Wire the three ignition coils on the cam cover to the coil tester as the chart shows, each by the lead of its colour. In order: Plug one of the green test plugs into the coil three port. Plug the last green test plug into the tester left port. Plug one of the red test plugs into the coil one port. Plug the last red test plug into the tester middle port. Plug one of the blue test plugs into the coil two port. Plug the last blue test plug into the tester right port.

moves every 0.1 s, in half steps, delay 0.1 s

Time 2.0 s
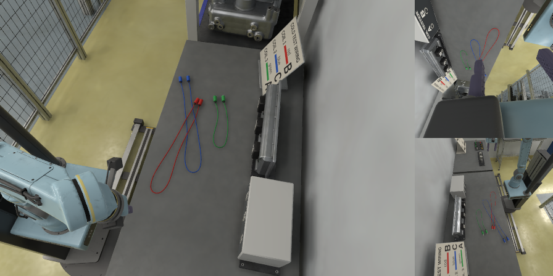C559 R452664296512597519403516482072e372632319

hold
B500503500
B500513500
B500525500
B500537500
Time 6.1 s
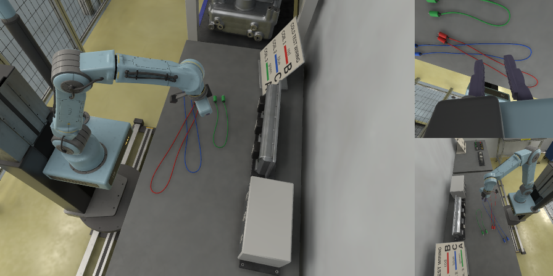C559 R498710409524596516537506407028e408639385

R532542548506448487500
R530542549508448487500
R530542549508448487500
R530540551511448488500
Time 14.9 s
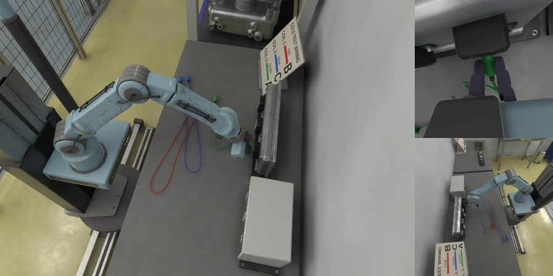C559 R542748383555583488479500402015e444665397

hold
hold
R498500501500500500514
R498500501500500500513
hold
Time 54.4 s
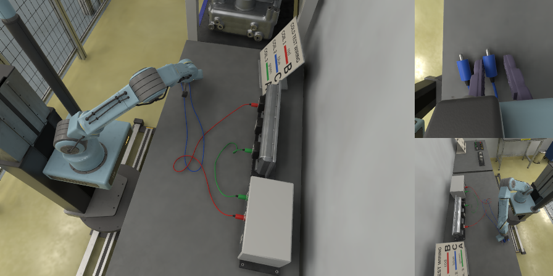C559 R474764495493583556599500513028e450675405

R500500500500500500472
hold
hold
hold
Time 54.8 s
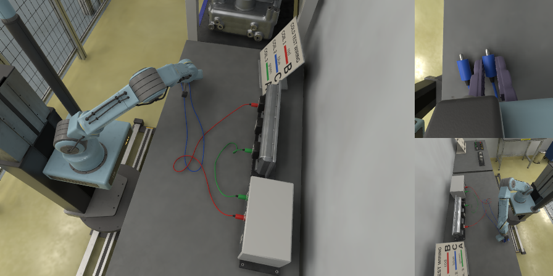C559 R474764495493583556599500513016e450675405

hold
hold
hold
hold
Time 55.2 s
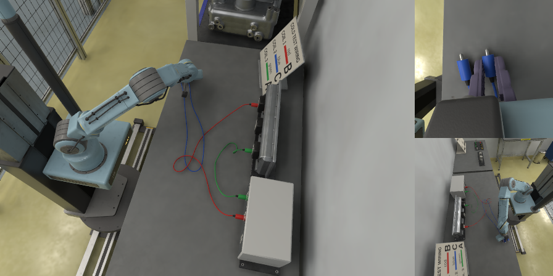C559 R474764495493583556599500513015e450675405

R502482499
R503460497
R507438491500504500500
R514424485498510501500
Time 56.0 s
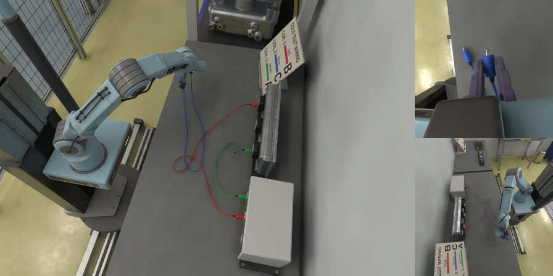C559 R480740487506583556600500490015e439660400

R557476432500552500500
R559486427500552500500
R559494425500554500500
R558498423500554500500
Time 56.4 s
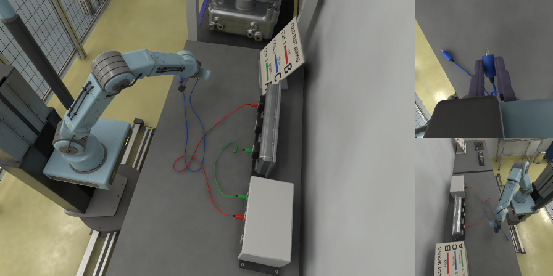C559 R493735471527583549588500452015e429652397

R557498425498552501500
R556498423498554501500
R556498423499554498500
R556500423499552498500
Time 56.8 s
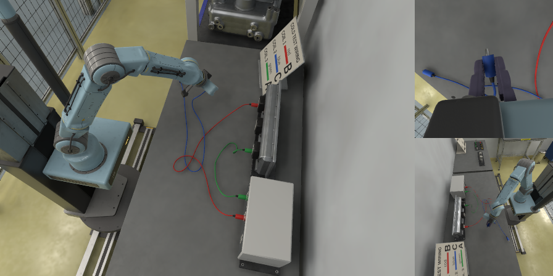C559 R505735454544583534561501421015e424648401

R556500423498552501500
R555498422498554501500
R553500422498554501500
R556502423500552500500
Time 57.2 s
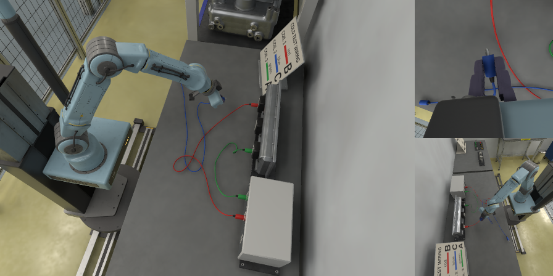C559 R517735436554583514524501403015e422648409

R561504426499552498500
R564506429497550499500
R566510441498536501500
R568514451500522500500
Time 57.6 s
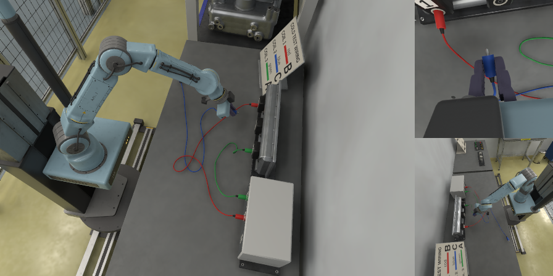C559 R530735420556583493487500401015e427655417

R556514466500510500500
R541512484
R523506494
hold
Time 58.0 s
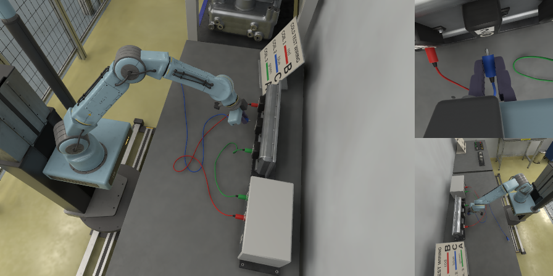C559 R541738414555583489480500402015e437663417

hold
hold
R500518500
R501534497
R508542497
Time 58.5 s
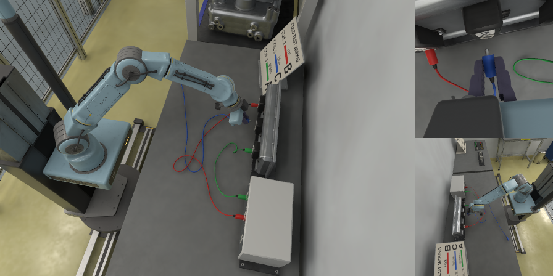C559 R541740413555583489480500402015e438664417

R513538495
R520524495
R521510495
R520502497
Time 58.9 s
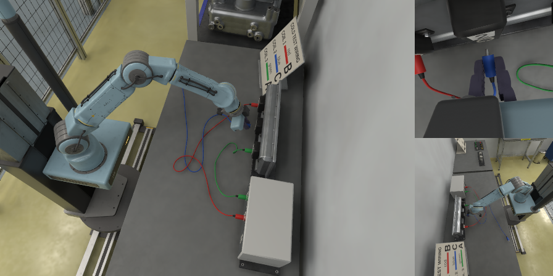C559 R544747412555583489480500402015e442669417

R518500498
R516500499
R516500499499500498500
R518500498
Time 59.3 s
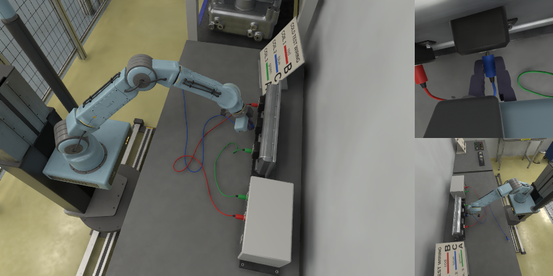C559 R547748412554583489480500402015e445672416

R520500497
hold
hold
R506500500
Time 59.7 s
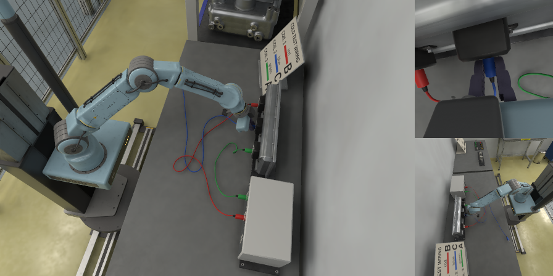C559 R549748412554584488479500402015e446673415

R498500501
R496500501
hold
hold
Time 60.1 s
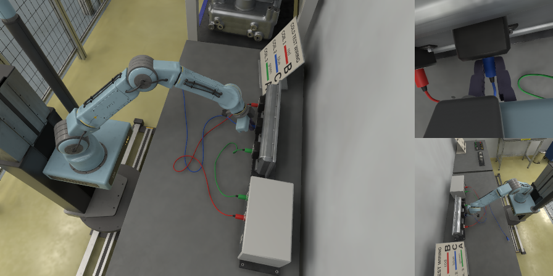C559 R549748412555583489480500402015e446672416

R500500500
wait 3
R500500500500500500514
R500500500500500500513
hold
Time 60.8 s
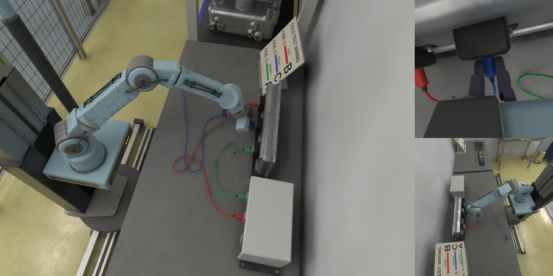C559 R549748412555583489480500402017e446672416

hold
R496494501
R487480505
R474460511
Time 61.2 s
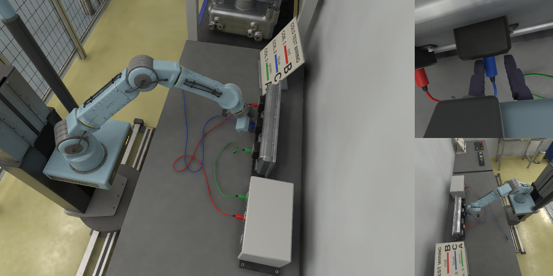C559 R548747412555583489480500402028e445672416

R462444518500498500500
R447444525500490500500
R430460543500476500500
R421480559501462502500
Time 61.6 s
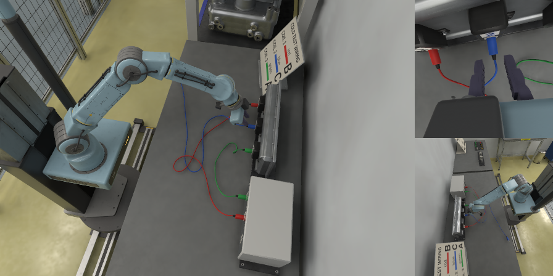C559 R540737416556583491483500401028e437662416

R425496564501452502500
R431504562500446500500
R431508564500446500500
R433508563500446500500
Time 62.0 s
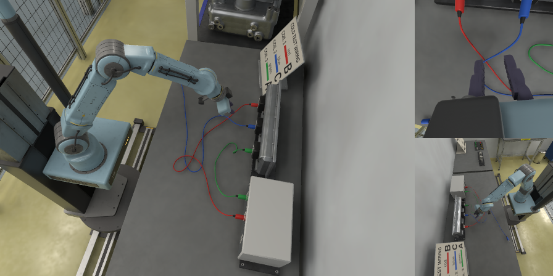C559 R524735429555583510517500402028e426651409

R431508562500446500500
R431508562501446502500
R431510562501446502500
R430510560500446500500
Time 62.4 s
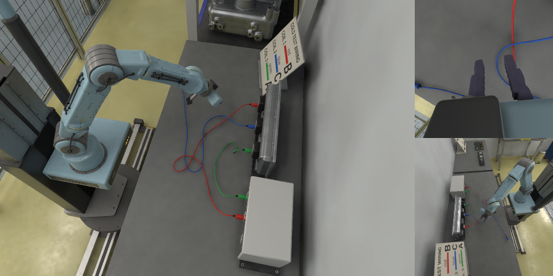C559 R509736444547583531555500417028e424648398

R428510561500446500500
R430510560501446502500
R430510560501446502500
R430508560501446502500
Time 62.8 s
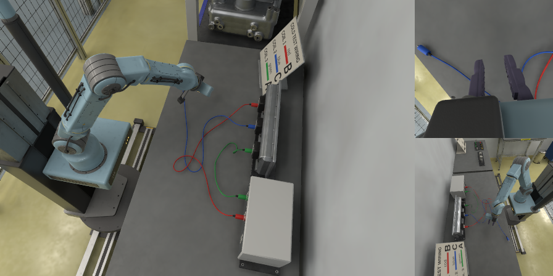C559 R493738457531583546584499446028e426649390

R428510561501446502500
R429514558501446502500
R431520558501448502500
R436530558500452500500
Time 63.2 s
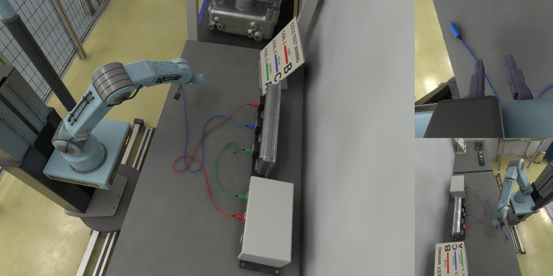C559 R477740471509583554599500484028e432654388

R446544557500464500500
R458550550501478502500
R476548536
R490536520
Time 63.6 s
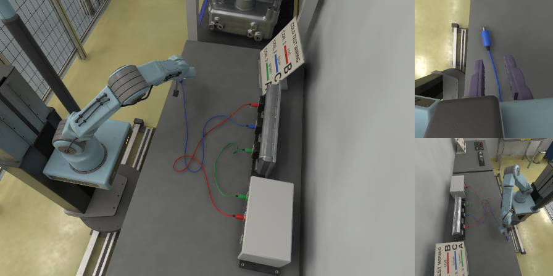C559 R465749483493583555599500512028e441661394

R496518508
hold
hold
hold
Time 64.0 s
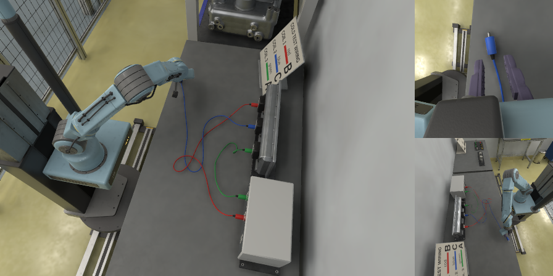C559 R464754486493583555599500512028e443664397

R501512515
R500526530500498500500
R500536532
R500534523
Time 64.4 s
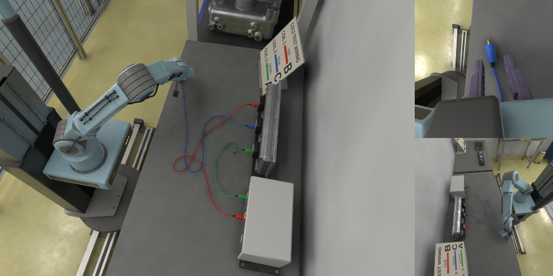C559 R464758490492583555599501513028e444666400

R499530515
R500522511
R501512504
hold
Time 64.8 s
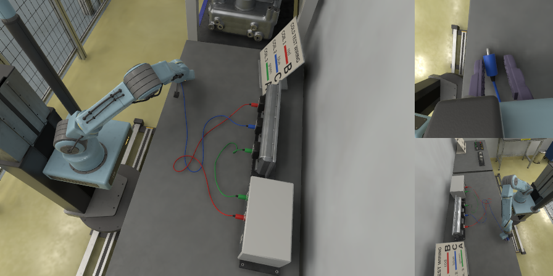C559 R464764493492583555599501513028e447670405

R500500500
R500500500501500497472
R500500500
R500500500500500500500
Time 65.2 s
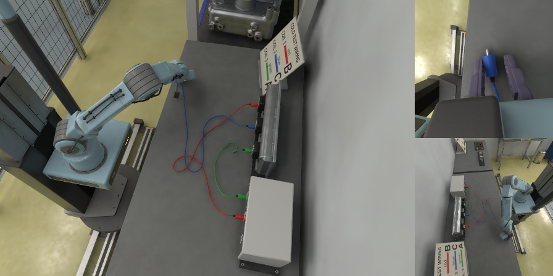C559 R464764493493583555599499513026e447670405

hold
hold
hold
hold
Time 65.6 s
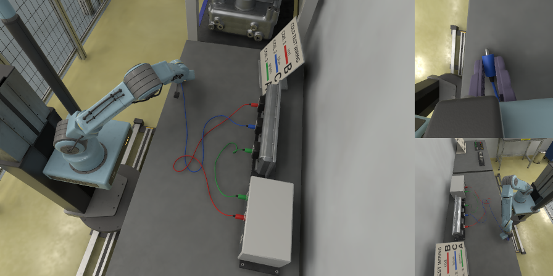C559 R464764493493583555599500513015e447670405

hold
R501480497
R502456493
R504432486500502500500
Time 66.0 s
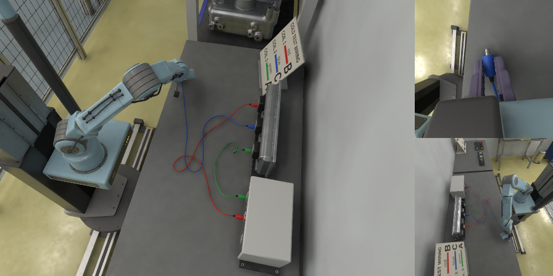C559 R464761493493583555599500513015e446670404

R507414477500504500500
R512410456500510500500
R517416433501516502500
R524440409501524502500
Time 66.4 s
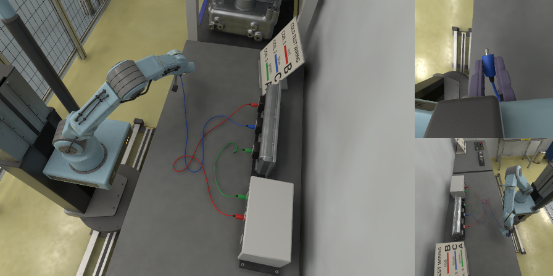C559 R466743485497583556600499507015e438659396

R528466393500530500500
R530486386500534500500
R530496384500536500500
R530500384498536501500
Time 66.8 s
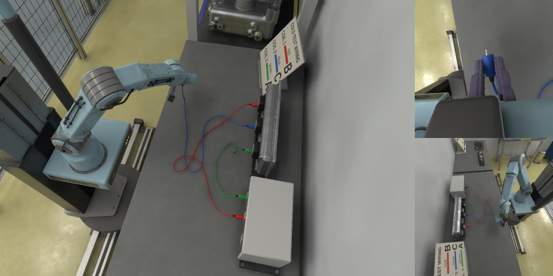C559 R472736461510583555599500483015e427650380

R531500383498536501500
R531500381500536500500
R529500382500536500500
R529500382500538500500
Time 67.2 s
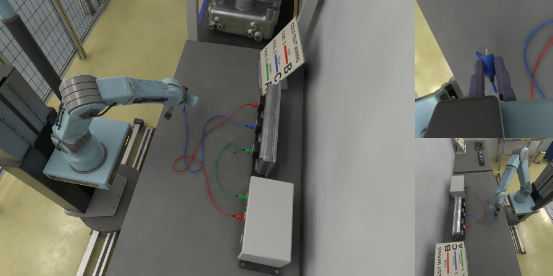C559 R478735435524583550590500456015e416645368

R531500381500538500500
R531500381500536500500
R529500382498536501500
R529500382498538501500
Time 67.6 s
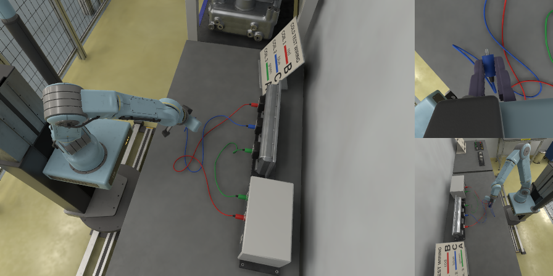C559 R484735408538583541574500433015e408643360

R530500379500538500500
R530498379500538500500
R528498380500538500500
R528498378500538500500
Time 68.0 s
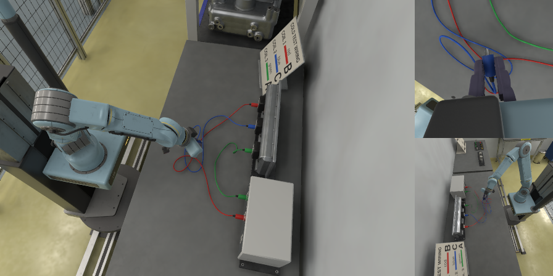C559 R491735381548583529551500414015e403643355

R528500380500536500500
R528500380498536501500
R528498380498538501500
R526498381500538500500
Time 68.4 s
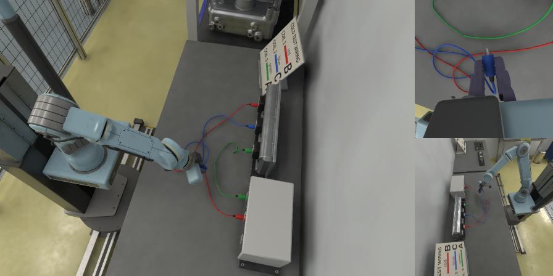C559 R496735354553583514525500403015e403644352

R528500378499538498500
R528500380497536499500
R527498383498534501500
R531500383500530500500
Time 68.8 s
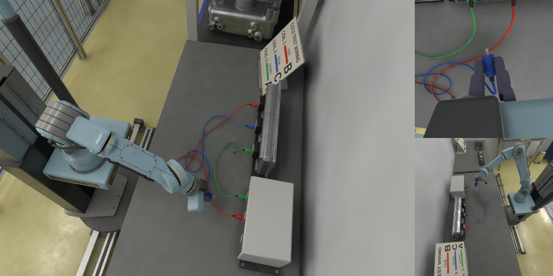C559 R502735327555583498497500400015e407647349

R537504388500524500500
R548510401500518500500
R556512423499510498500
R554514454
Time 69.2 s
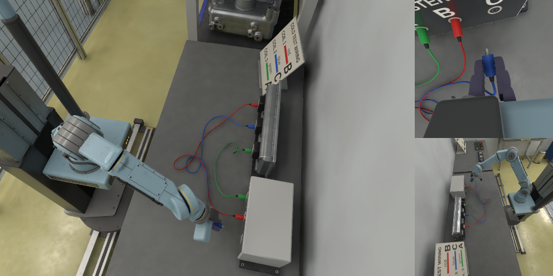C559 R510736304554583490481500402015e416655342

R543512477
R525506493
hold
hold
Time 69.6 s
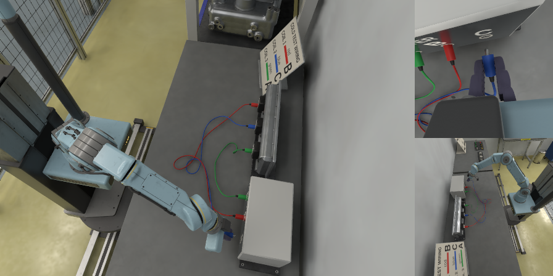C559 R518738299555583489480500402015e423663339

hold
R500518500
R503534501
R510542499
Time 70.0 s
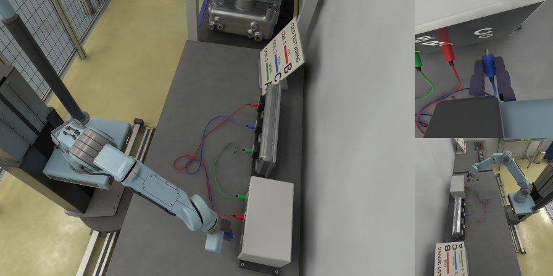C559 R518741299555583489480500402015e423664338

R518536498
R522524497499500498500
R522508497
R518500498
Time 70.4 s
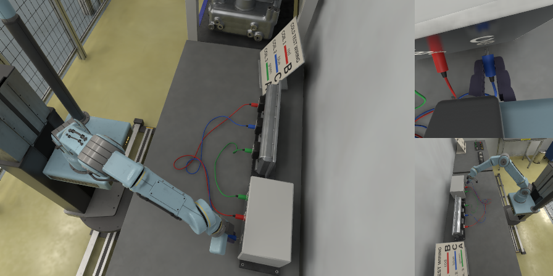C559 R522747298555583489480500402015e427669336

R516500497
R516502497
R518498498
R520500497
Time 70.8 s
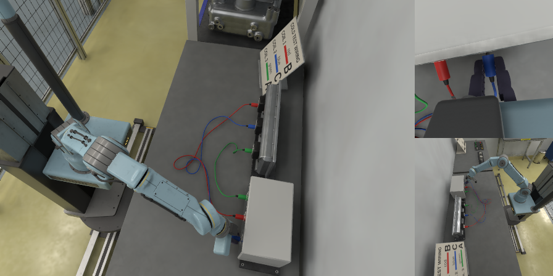C559 R525747298555583489480500402015e430671336

R520500497
hold
hold
R508500499
R500500500
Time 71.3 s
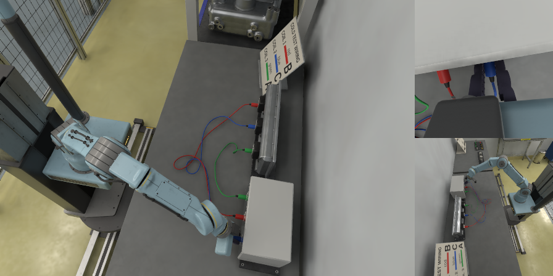C559 R526747297554583489480500402015e431673337

R498500501
hold
hold
R499498503500500500515
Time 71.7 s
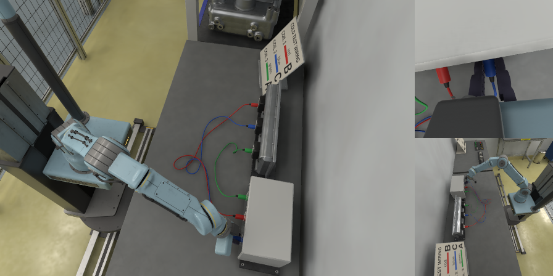C559 R526748297556582489480500402015e430672336

hold
hold
hold
R494492502
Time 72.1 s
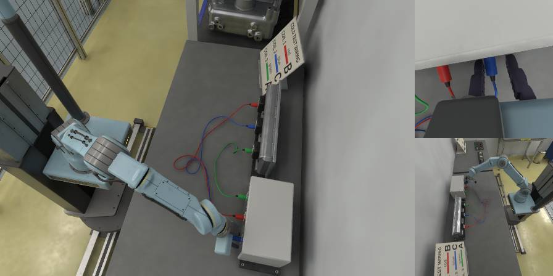C559 R525747298556582489480500402030e430672337

R487474505
R474452509500500500540
R457434511500500500540
R439420513501500502539
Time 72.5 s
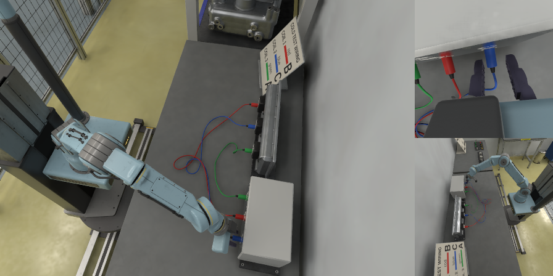C559 R522742299556582489480500402033e427667338

R422418514
R419424516
R419432516
R432446513
